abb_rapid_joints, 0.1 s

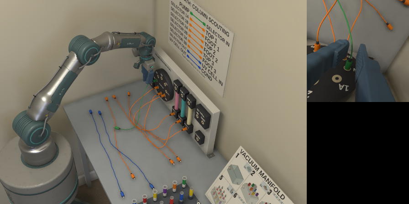R joints -6 46 68 0 66 15, 705 75 174, -1 0 -100, 14 99 0, 19. Torso joints 161. Base. Camera -201 -1169 1451, 44 58 -69, 79 -61 0
MoveAbsJ [-6.4,45.8,68.3,-0.1,66.1,14.5], vmax, fine, tool0;
g_MoveTo 18.7;
Set_torso [161.2];
Set_base [0.0,0.0,0.0];

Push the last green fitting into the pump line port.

MoveAbsJ [-6.6,43.3,71.9,-0.2,66.1,9.0], vmax, fine, tool0;
g_MoveTo 29.7;
